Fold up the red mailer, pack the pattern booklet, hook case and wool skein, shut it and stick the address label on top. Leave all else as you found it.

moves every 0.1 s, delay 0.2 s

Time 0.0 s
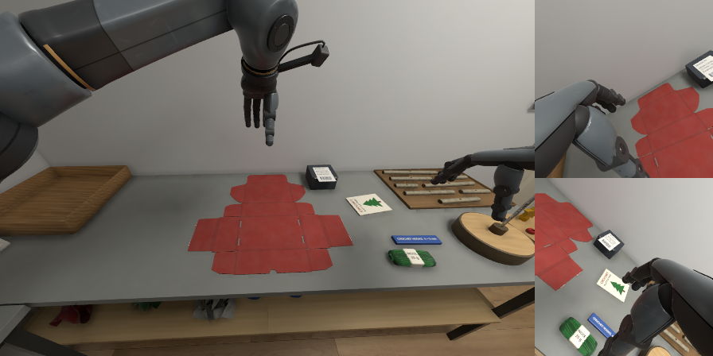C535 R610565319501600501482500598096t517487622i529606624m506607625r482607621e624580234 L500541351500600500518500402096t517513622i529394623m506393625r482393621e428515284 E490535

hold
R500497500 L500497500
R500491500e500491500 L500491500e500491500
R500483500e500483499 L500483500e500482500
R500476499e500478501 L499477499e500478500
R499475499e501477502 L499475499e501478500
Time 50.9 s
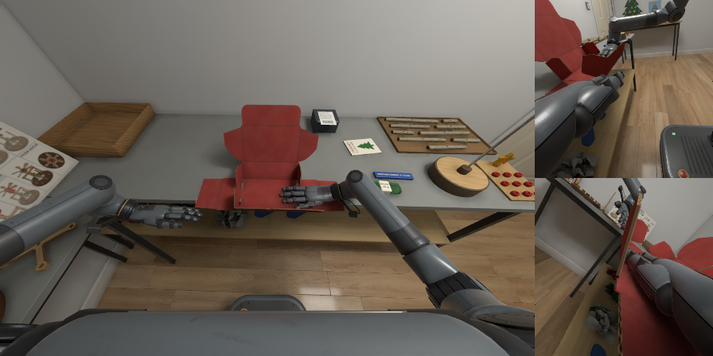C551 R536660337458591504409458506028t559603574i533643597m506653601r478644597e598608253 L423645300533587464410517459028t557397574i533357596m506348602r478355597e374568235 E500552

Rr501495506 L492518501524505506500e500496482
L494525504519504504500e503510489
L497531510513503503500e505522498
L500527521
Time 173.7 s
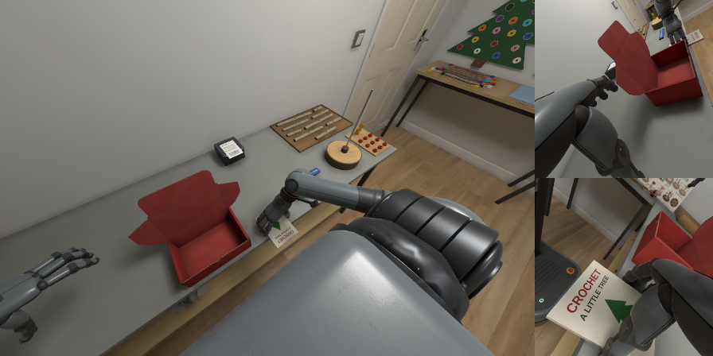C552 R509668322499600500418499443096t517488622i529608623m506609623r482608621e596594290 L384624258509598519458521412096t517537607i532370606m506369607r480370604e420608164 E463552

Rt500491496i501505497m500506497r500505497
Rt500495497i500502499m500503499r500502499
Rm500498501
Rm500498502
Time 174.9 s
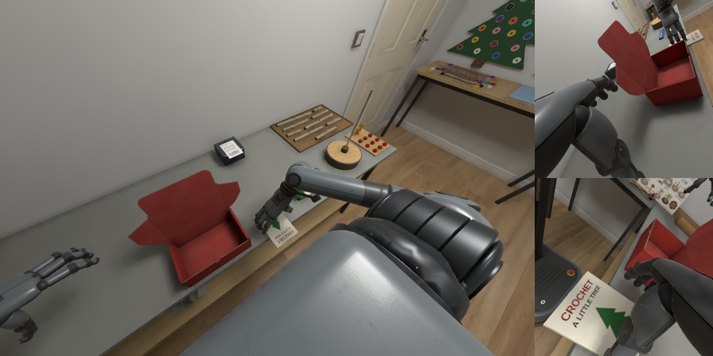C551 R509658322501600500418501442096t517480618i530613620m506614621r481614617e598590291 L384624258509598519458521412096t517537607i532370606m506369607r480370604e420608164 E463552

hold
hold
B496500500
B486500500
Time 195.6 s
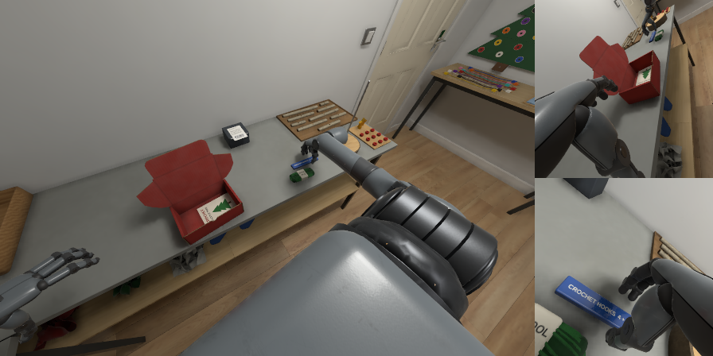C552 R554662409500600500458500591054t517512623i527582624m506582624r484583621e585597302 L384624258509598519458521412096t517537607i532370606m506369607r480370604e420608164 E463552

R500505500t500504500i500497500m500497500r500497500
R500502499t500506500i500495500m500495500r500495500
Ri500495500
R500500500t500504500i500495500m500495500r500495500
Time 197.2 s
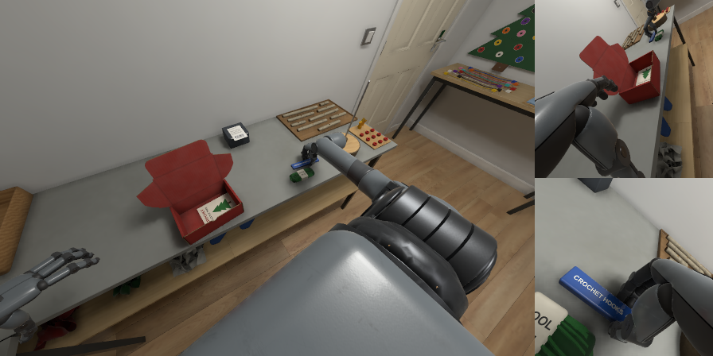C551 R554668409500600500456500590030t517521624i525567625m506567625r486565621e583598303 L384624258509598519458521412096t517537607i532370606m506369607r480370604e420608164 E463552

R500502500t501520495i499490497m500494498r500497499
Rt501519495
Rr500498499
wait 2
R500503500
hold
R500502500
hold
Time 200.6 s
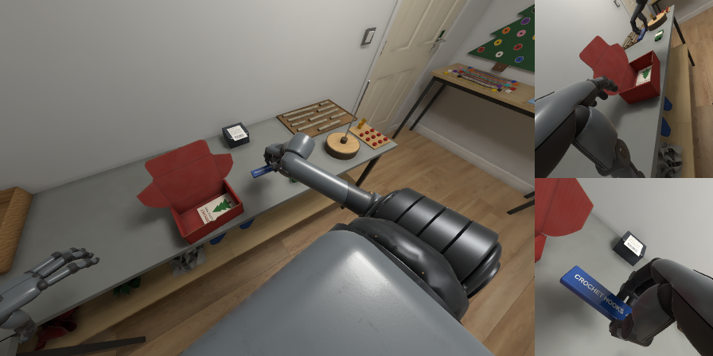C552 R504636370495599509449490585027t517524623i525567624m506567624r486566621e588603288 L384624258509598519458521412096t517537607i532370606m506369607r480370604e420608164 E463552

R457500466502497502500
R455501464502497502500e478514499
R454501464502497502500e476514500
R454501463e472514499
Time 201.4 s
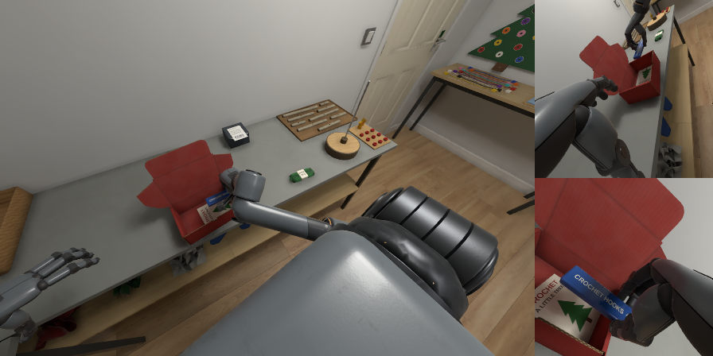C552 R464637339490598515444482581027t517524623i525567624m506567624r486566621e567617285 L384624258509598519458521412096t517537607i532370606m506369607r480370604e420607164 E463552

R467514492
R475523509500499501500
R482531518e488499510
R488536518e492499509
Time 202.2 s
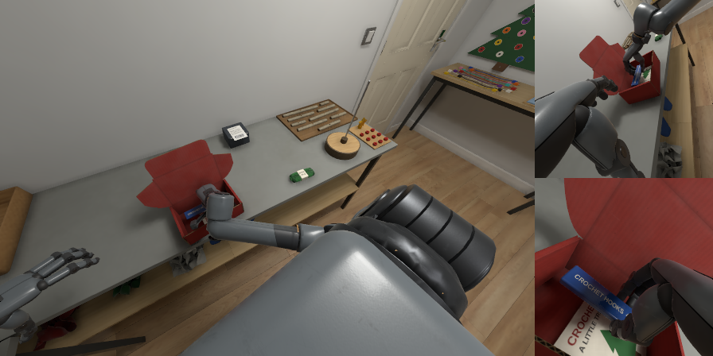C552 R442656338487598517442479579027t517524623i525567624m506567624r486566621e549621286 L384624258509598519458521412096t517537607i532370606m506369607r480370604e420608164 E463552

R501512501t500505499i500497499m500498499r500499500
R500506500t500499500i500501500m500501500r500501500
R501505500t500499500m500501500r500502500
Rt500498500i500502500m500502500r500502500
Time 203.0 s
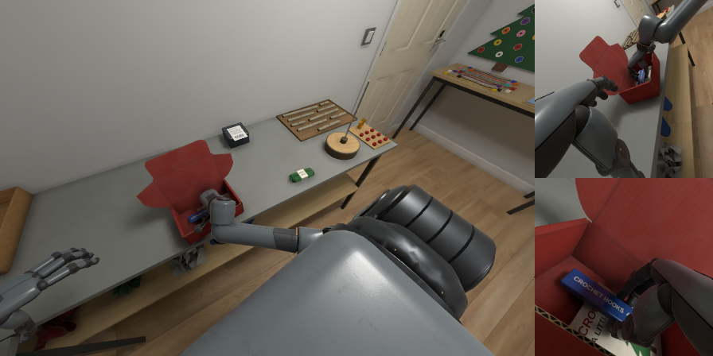C551 R442664338487598516442479579032t516523623i526571625m506570625r485570621e549622285 L384624258509598519458521412096t517537607i532370606m506369607r480370604e420608164 E463552

R502467498t500498500i500502500e503498506
R502462497t500501500e502497507
R502466497
R502474498t500502500
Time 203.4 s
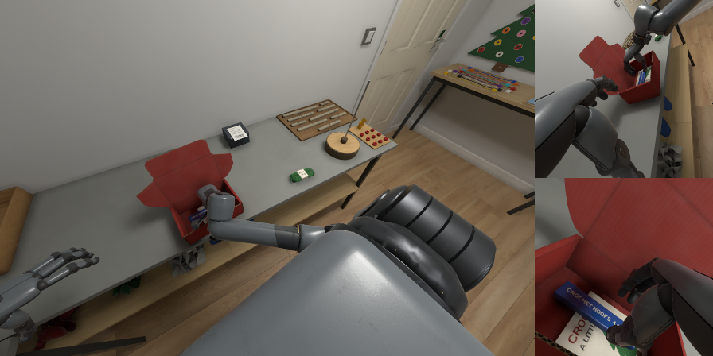C551 R443653338487598517442479579045t517515624i526576625m506577625r485577621e550621286 L384623258509598519458521412096t517537607i532370606m506369607r480370604e420608164 E463552

R501485499
hold
R500499500
hold
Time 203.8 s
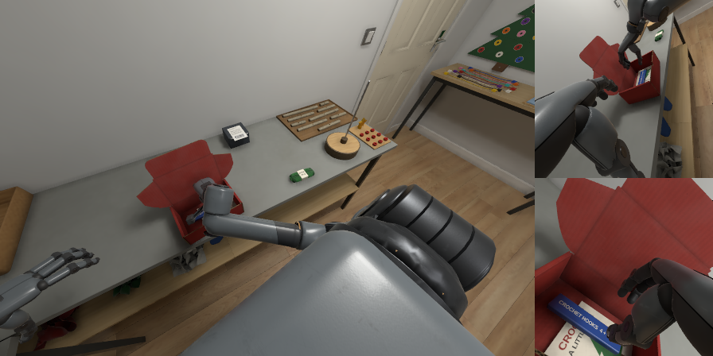C552 R443644337487598517442479579043t517517624i526576625m506577625r485577621e550621287 L384624258509598519458521412096t517537607i532370606m506369607r480370604e420608164 E463552

R501499498t500497500i500503500m500502500r500502500
R506496492i500504500m500503500r500503500
R512493484i500502500m500502500r500502500
R521489474t500494500i501506500m500506500r499506500
R529485472500501499500t500498500i500502500m500502500r500502500
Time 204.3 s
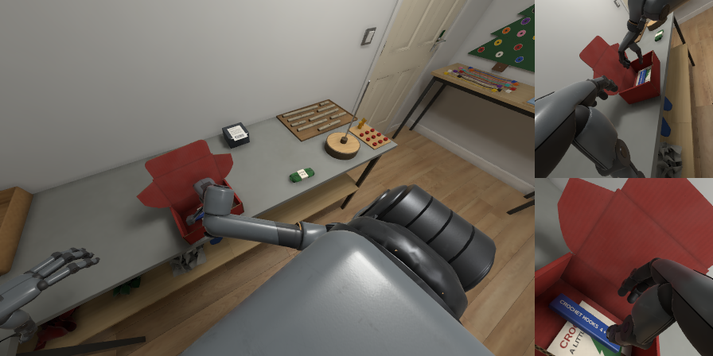C552 R445643335487598517442479579047t517515624i526579625m506579625r485579621e551621286 L384624258509598519458521412096t517537607i532370606m506369607r480370604e420608164 E463552

R534487492498503498500t500493500i501506500m500507500r499507500
R536492518495504497500t500498500i500502500m500502500r500502500e521494503
R536496535494505496500t500493500i501507500m500507500r499507500e518492511
R536498541495505496500t500498500i500502500m500502500r500502500
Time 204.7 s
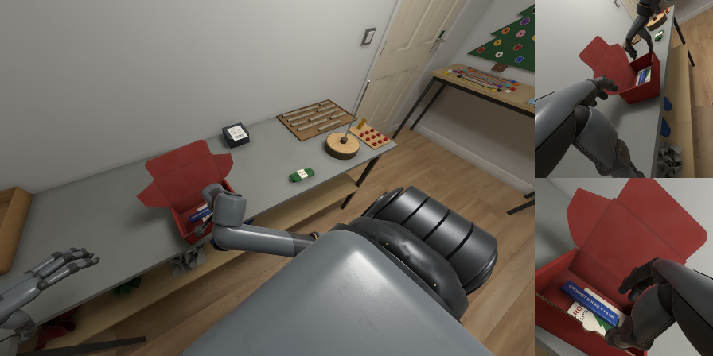C551 R456637327489598516444480580056t517511624i527583625m506583625r484583621e560621280 L384624258509598519458521412096t517537607i532370606m506369607r480370604e420608165 E463552

R538498538496504497500t500493500i501507500m500507500r499507500
R542498532497503498500t500493500i501507500m500507500r499507500
R545498530498502499500
R548498531499502499500
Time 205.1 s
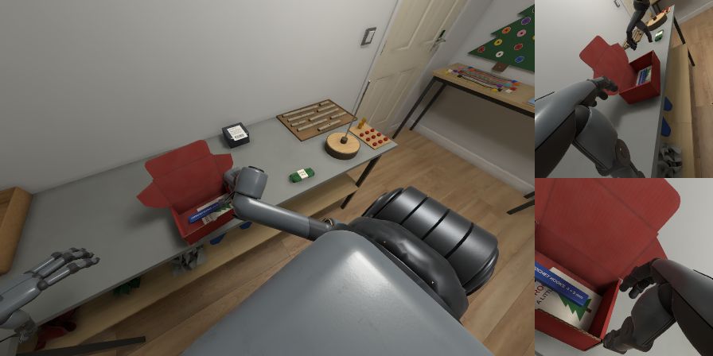C552 R473636342494599509448490585067t517505624i527588625m506589625r484589621e568617283 L384624258509598519458521412096t517537607i532370606m506369607r480370604e420608164 E463552

R550499531499502499500
R550499531499502498500
R548499530499502498500
R546498528498502499500
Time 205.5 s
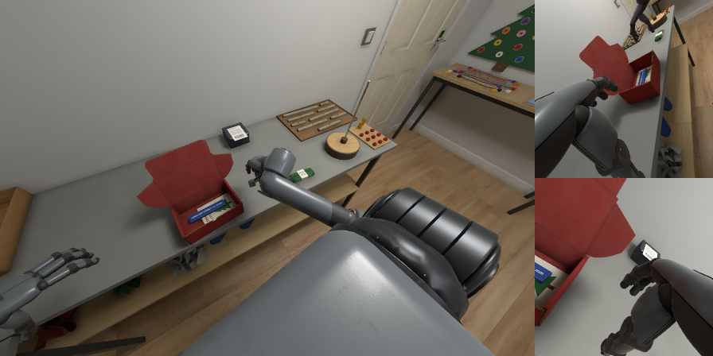C552 R494636356496600506450493587079t517499624i528594625m506595625r483595621e581611282 L384624258509598519458521412096t517537607i532370606m506369607r480370604e420608164 E463552

R545499528498502499500
R545499528499502499500
R548499530499502498500
R549500530499502498500
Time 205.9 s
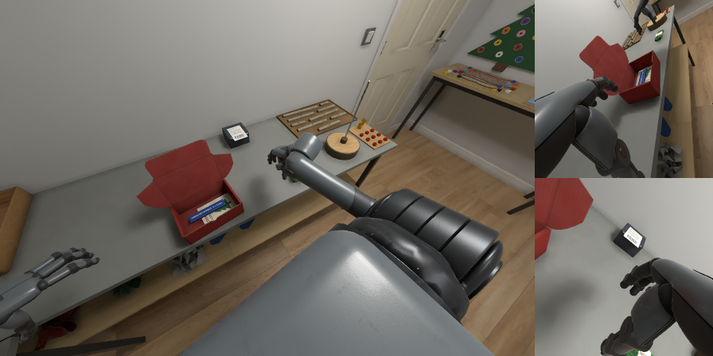C551 R515635368498600503452496588079t517499624i528594625m506595625r483595621e589605282 L384624258509598519458521412096t517537607i532370606m506369607r480370604e420608164 E463552

R547502528499502499500
R541508524499502499500
R525520515499502499500
R510531507
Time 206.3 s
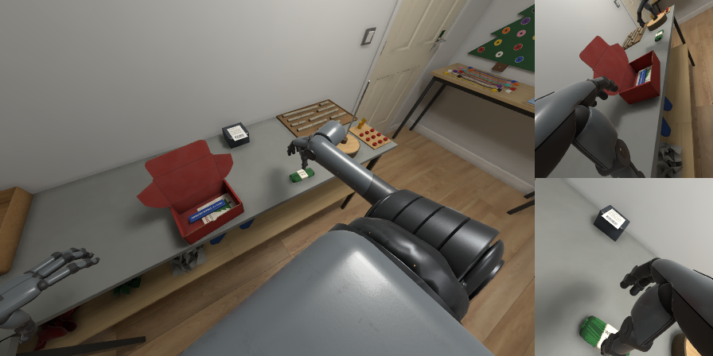C552 R536635381499600501455499589079t517499624i528594625m506595625r483595621e595599283 L384624258509598519458521412096t517537607i532370606m506369607r480370604e420608164 E463552

R502537502
R500538499
R500532499
R500524500
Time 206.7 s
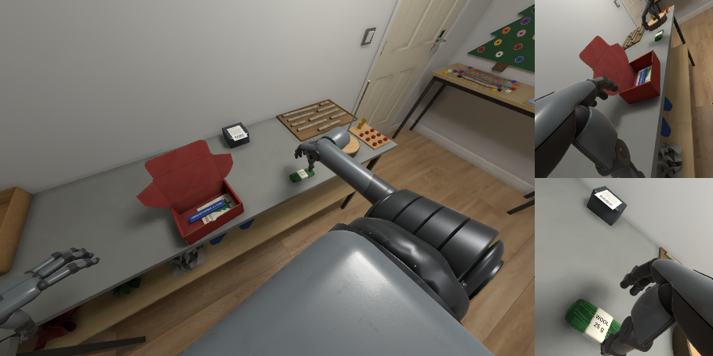C552 R543648385500600500456500590079t517499624i528594625m506595625r483595621e593600283 L384624258509598519458521412096t517537607i532370606m506369607r480370604e420608164 E463552

R500513500
hold
hold
hold
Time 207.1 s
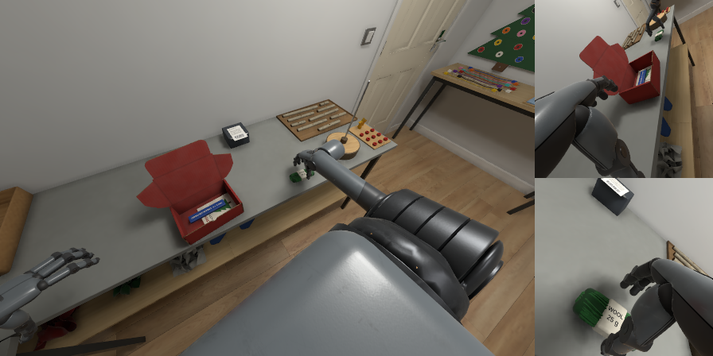C552 R543658385500600500456500590079t517499624i528594625m506595625r483595621e591603282 L384624258509598519458521412096t517537607i532370606m506369607r480370604e420608164 E463552

R500506500
R500513500t500501500i500497500m500498500r500498500
R499518500t500507500i499492500m500492500r501493500
R500520499t500511500i499488500m500488500r501489500
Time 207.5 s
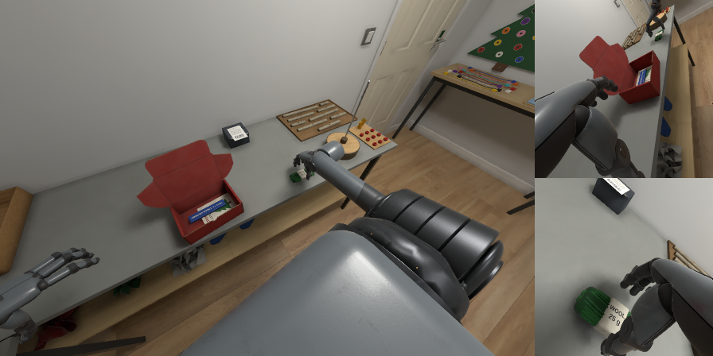C551 R543660385500600500456500590079t517499624i528594625m506595625r483595621e590604282 L384624258509598519458521412096t517537607i532370606m506369607r480370604e420608164 E463552

R500514499t500510500i499488500m500488500r501489500
R500506500t500510500i499489500m500488500r501489500
Rt500509500i499488500m500487500r501488500
R500501500t500509500i499488500m500487500r501488500
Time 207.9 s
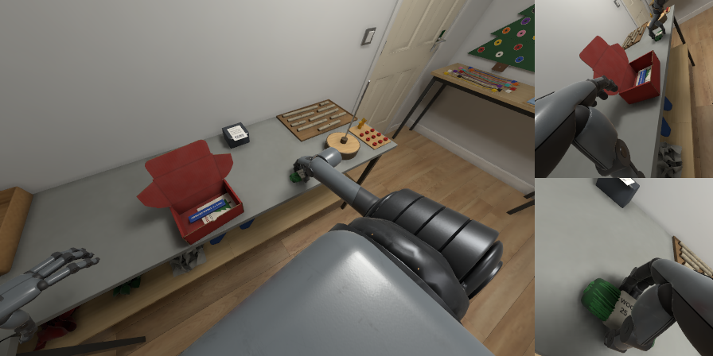C552 R543667385500600500456500590055t517510624i527581625m506582625r484583621e588606282 L384624258509598519458521412096t517537607i532370606m506369607r480370604e420608164 E463552

Rt500499500i500499500m500500499r501493499
Rt500505499i500499499m500501499r500498499
Rt501511499i500498499m500501499r500498499
Rt501514498i500495499m500497499r500499500
Rt501512499m500497499r500499500
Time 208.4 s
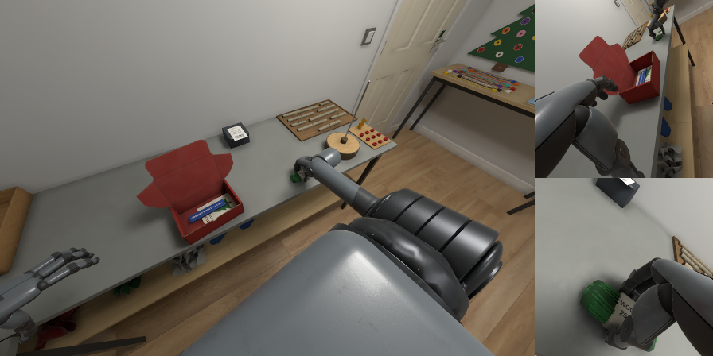C552 R543667385500600500456500590046t517512624i526574625m506575625r485572621e588606282 L384624258509598519458521412096t517537607i532370606m506369607r480370604e420608164 E463552

Rt500514498i499491499m500494499
Rm500494499r500498500
Ri499491498m500494499
hold
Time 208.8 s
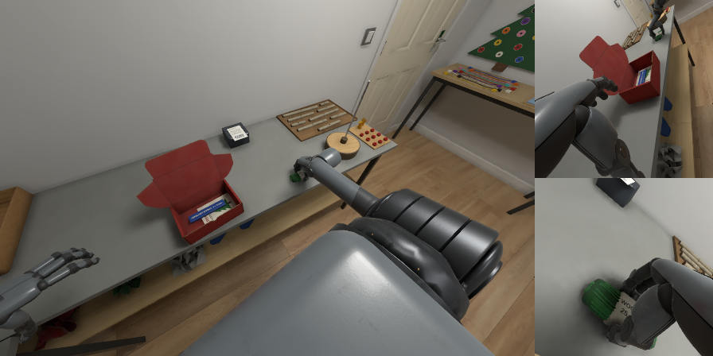C552 R543668385500600500456500590041t517516624i526574625m506574624r485573621e588606282 L384624258509598519458521412096t517537607i532370606m506369607r480370604e420608164 E463552

Rt501512498r500498499
hold
R500499500
hold
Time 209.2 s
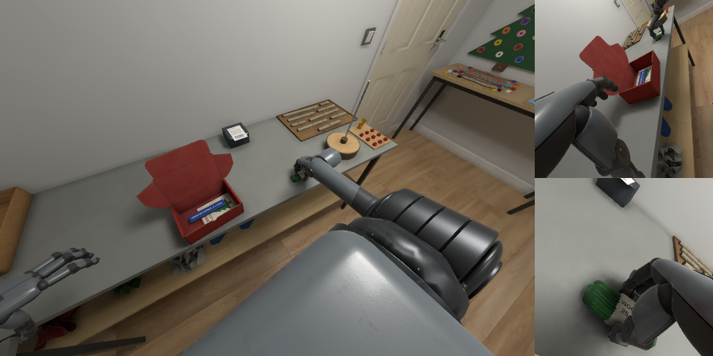C552 R543668385500600500456500590037t516517623i526571624m506571624r485571621e588606282 L384624258509598519458521412096t517537607i532370606m506369607r480370604e420608164 E463552

R500496500t502512498i500493499m500495499
R500490500
R500476500
R500462500
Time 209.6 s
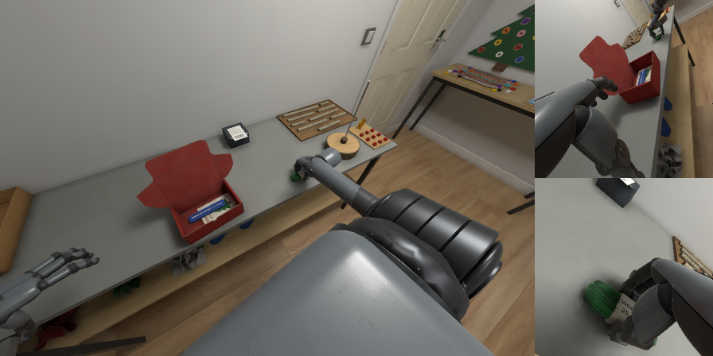C552 R543667385500600500456500590035t516519623i526571624m506570624r485571620e588606282 L384624258509598519458521412096t517537607i532370606m506369607r480370604e420608164 E463552

R500451500
R498446499
R490452494499498500500
R481463488498497499500
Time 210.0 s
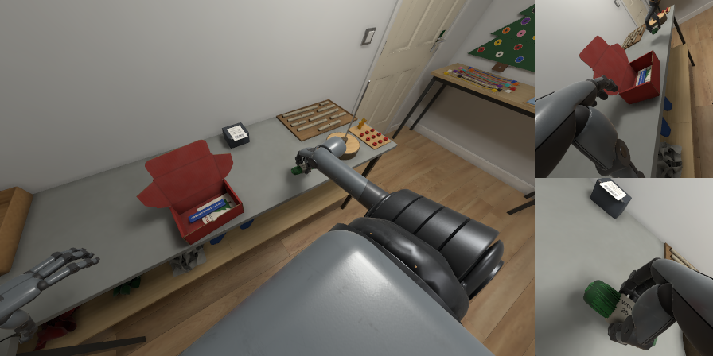C552 R543651385500600501456499590034t517519623i526570624m506570624r485570620e593601282 L384624258509598519458521412096t517537607i532370606m506369607r480370604e420608164 E463552

R468480478497496498500
R457493470497495498500
R452499466497495498500t501512499i500492499m500495499
R451499466497496499500e491506508
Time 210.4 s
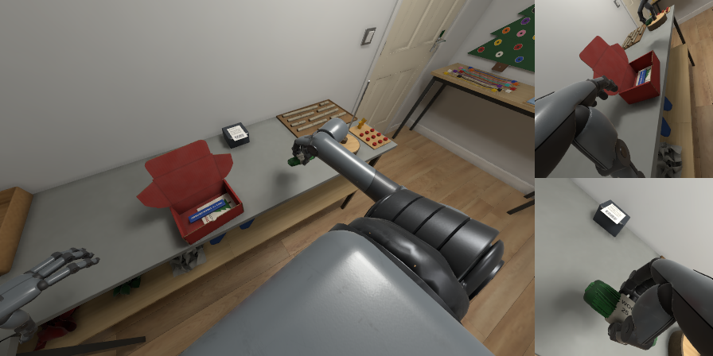C552 R534635379502600498453502588034t517519623i526570624m506570624r485570620e595598285 L384624258509598519458521412096t517537607i532370606m506369607r480370604e420608164 E463552

R452500466497497499500
R454500465498497499500
R454500465
R453500465499498500500
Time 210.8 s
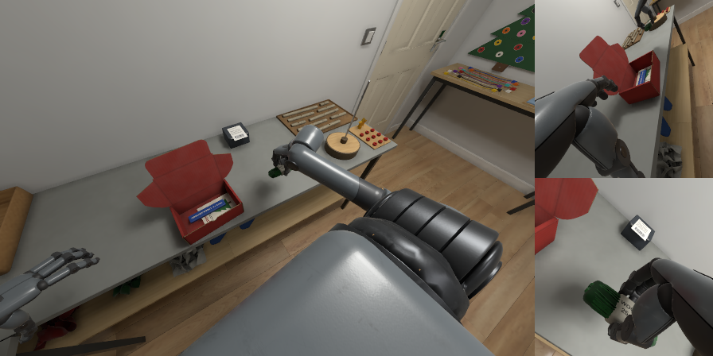C552 R513635364504600495448507585034t517519624i526570625m506569624r485570620e591601288 L384624258509598519458521412096t517537607i532370606m506369607r480370604e420608164 E463552

R453499465498498500500
R454499466498498500500
R454500466499498500500
R454500466499498500500
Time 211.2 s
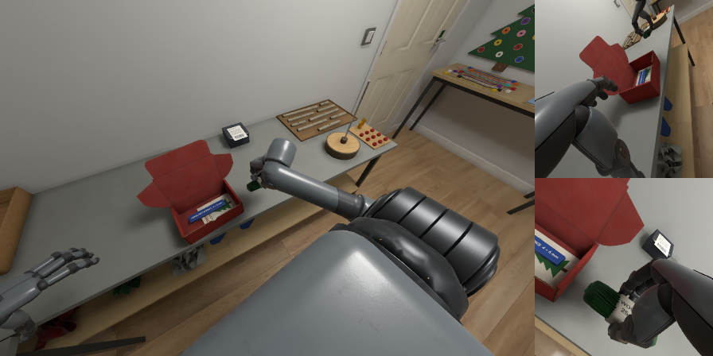C551 R492634349505600493445509583033t517520624i526569625m506569624r485570620e581607292 L384624258509598519458521412096t517537607i532370606m506369607r480370604e420608164 E463552

R454500465499498500500
R454500465499498499500
R454500466499498499500e458509508
R455502470499498500500e459506506
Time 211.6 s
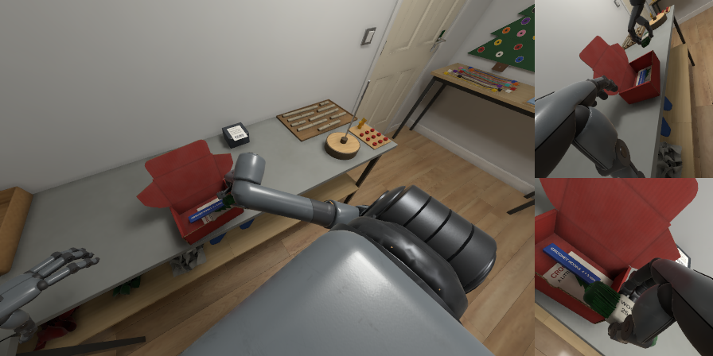C552 R472634333506599492443510582033t517520624i526569625m506569624r485570620e566613296 L384624258509598519458521412096t517537607i532370606m506369607r480370604e420608164 E463552

R461510485e466504504
R469520502499499500500e475501504
R477529514e485499504
R484534519
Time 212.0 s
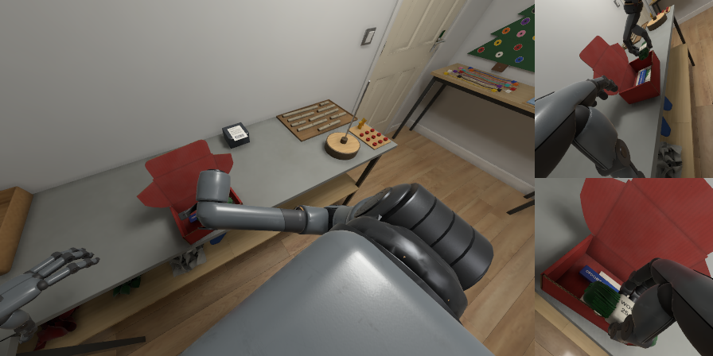C551 R453636322507599491441512580033t517520624i526569625m506569624r485570620e549616299 L384624258509598519458521412096t517537607i532370606m506369607r480370604e420608164 E463552

R492537514
R498537507
R501532503
R501526501t501509498i500495499m500497499
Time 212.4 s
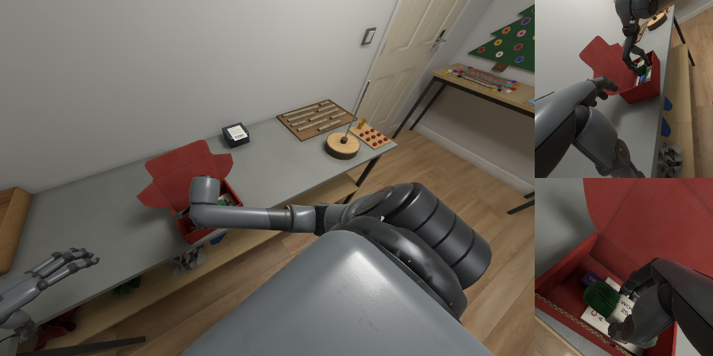C552 R444651327508599490441513580033t517520624i526569625m506569624r485570620e544616299 L384624258509598519458521412096t517537607i532370606m506369607r480370604e420608164 E463552

R501515501t500503500i500498500m500499500
R501507501t500499500i500501500m500501500r500501500
Rt500499500i500502500m500502500r500502500
R501503500t500499500i500503500m500503500r500503500
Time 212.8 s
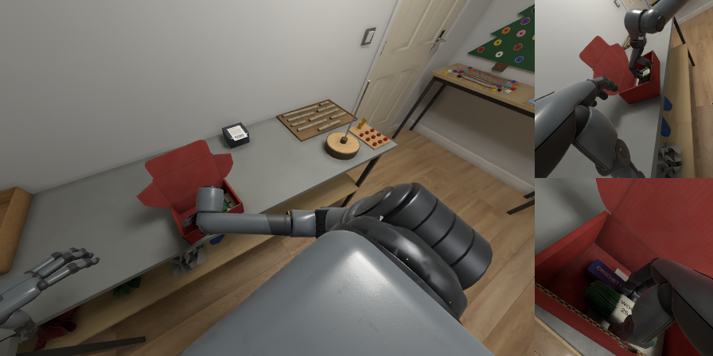C552 R444661328508599490441512580034t517519623i526569625m506569624r485570620e544617297 L384624258509598519458521412096t517537607i532370606m506369607r480370604e420608164 E463552

Rt500499500i500503500m500503500r500503500
R501500500t500495499i501508500m500508500r500506500
R501492500t501492499i501514500m500514500r499508500
R501481500t501491500i501513500m500514501r499507501
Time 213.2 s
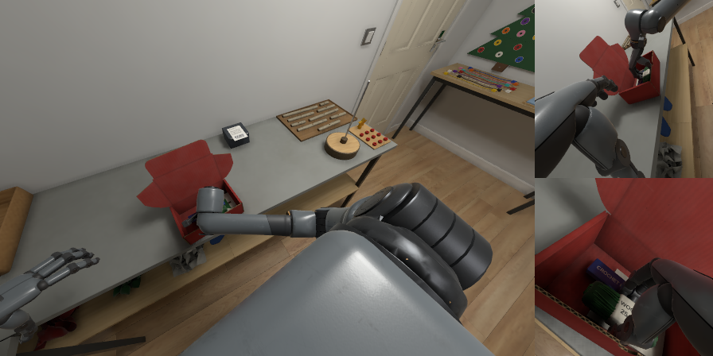C551 R444662328507599491441512580038t516516624i526571624m506571624r485573620e544617297 L384624258509598519458521412096t517537607i532370606m506369607r480370604e420608164 E463552

R501467498t501492500i501506500m500505500e499496507
R503459497t500498500i500499500m500499500e498496508
R503463496t500503500m500497500e497497506
R502473497
